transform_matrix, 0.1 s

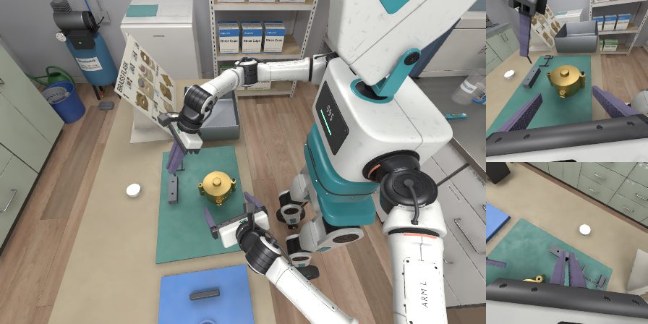R 609 15 1013, 43 24 -87, 48 -88 0, 9. L 427 127 965, 30 -76 -57, -93 -37 0, 128. Base. Camera 419 445 1615, -6 -60 -80, -100 5 4
right matrix: 0.765 0.481 0.428 0.609 0.418 -0.877 0.238 0.015 0.490 -0.003 -0.872 1.013; gripper: 0.009
left matrix: 0.207 -0.930 0.303 0.427 -0.534 -0.367 -0.761 0.127 0.819 -0.004 -0.573 0.965; gripper: 0.128
base: 0.000 0.000 0.000

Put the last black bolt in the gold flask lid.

right matrix: 0.766 0.483 0.424 0.562 0.421 -0.876 0.236 0.032 0.486 -0.002 -0.874 1.016; gripper: 0.006
left matrix: 0.208 -0.930 0.303 0.427 -0.535 -0.367 -0.761 0.127 0.819 -0.004 -0.573 0.965
